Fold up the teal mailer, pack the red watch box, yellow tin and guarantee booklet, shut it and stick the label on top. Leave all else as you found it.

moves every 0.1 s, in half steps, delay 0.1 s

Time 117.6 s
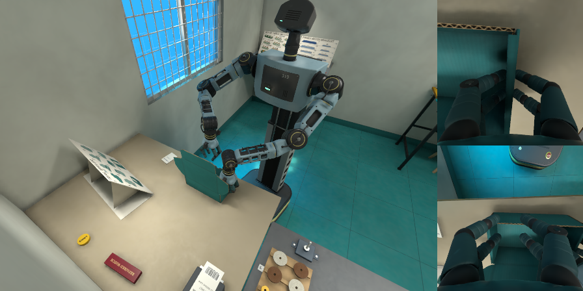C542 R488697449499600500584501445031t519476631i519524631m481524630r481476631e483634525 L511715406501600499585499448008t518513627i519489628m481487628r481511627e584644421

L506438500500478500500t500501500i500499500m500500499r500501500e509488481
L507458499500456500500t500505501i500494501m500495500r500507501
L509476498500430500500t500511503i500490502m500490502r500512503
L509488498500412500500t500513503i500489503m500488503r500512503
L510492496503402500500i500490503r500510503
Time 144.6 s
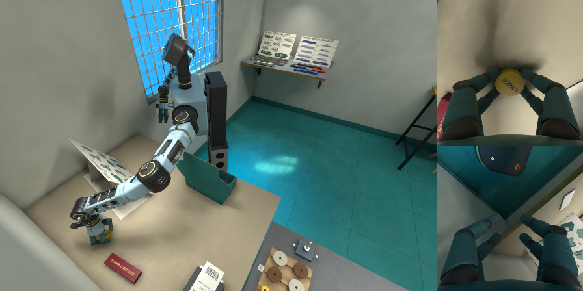C542 R398710553493583444542451423031t519476631i519524631m481524630r481476631e446609611 L371724350500600500485500599033t518525631i519475631m481474631r481525631e440641365

Lt500491498i500514496m500512496r500487496
Lt500494499i500509498m500509498r500491498
hold
hold
L502496500m500508498
L502478500
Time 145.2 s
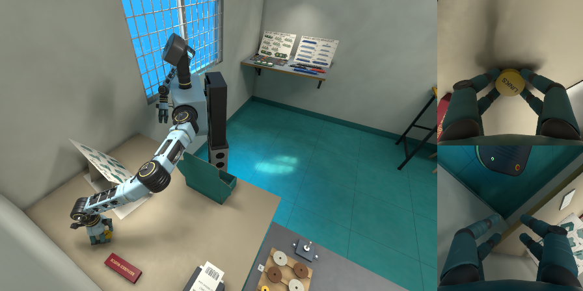C542 R398710553493583444542451423031t519476631i519524631m481524630r481476631e446609611 L371724350500600500485500599031t519523631i519477631m481476631r481524631e440641365

L500454500
L500426500
L502406500
L502392502
L502384500t500494498i500511497m500510497r500489497
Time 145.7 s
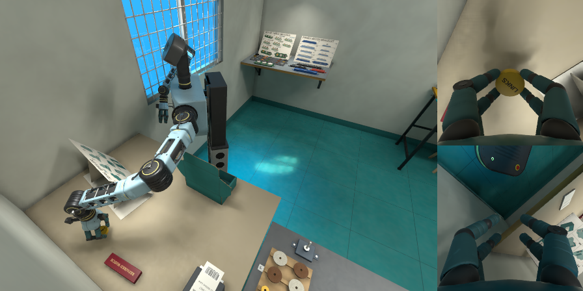C542 R398710553493583444542452423031t519476631i519524631m481524630r481476631e446609610 L371711350500600500485500599031t519523631i519477631m481476631r481524631e443637364

L502386500t500493498i500512497m500511497r500488497
L502396500t500492498i500513496m500512497r500487496
L502428500
hold
hold
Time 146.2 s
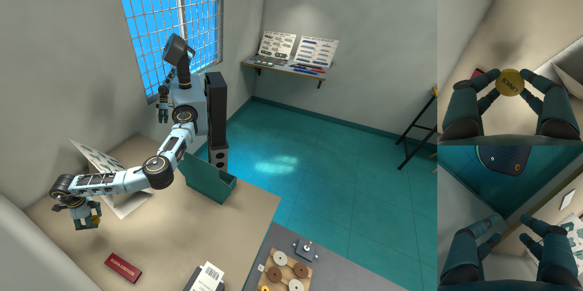C542 R398710553493583444542451423031t519476631i519524631m481524630r481476631e446609611 L371690350499600500485500599030t519523630i519477631m481476631r481524631e447632363

hold
hold
hold
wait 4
B500501503
B500502509
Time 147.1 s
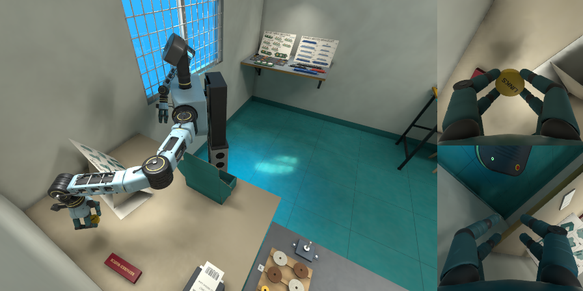C542 R398710553493583444542452423031t519476631i519524631m481524630r481476631e446609610 L371689350500600500485500599030t519523630i519477631m481476631r481524631e446632363

B500503515
B499504521
B499505528
B499507534
B499508539
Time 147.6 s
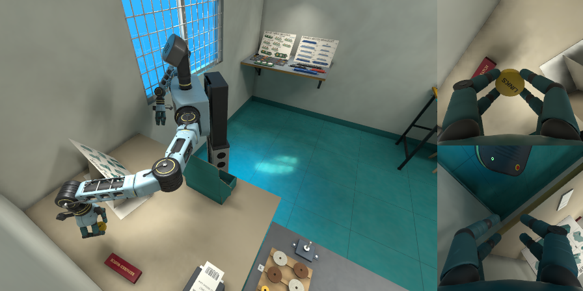C542 R394710545498583444548451427031t519476631i519524631m481524630r481476631e439609607 L383689340500600500477500597030t519523630i519477631m481476631r481524631e455632360

B499509544
B499510550
B499511555
B499512560
B499513564
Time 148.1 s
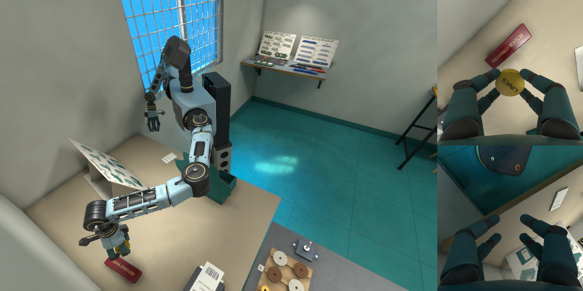C542 R387710524508583444560451437031t519476631i519524631m481524630r481476631e421609595 L414689322500600500460500592030t519523630i519477631m481476631r481524631e480632354

B498513568
B498514571
B498515574
B498515577
B497516580
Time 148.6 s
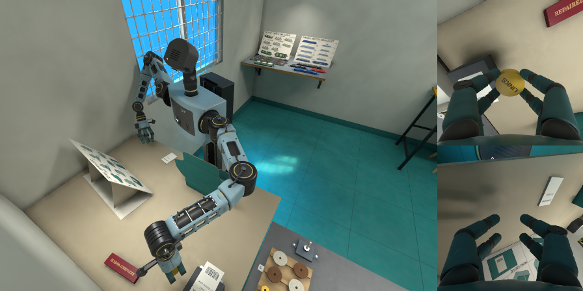C542 R384710494523583448575451455031t519476631i519524631m481524630r481476631e398609571 L464689306500600500437500577030t519523630i519477631m481476631r481524631e518632355

B497516582
L503498503 B498516583
B498516584
B498517584
B497517584
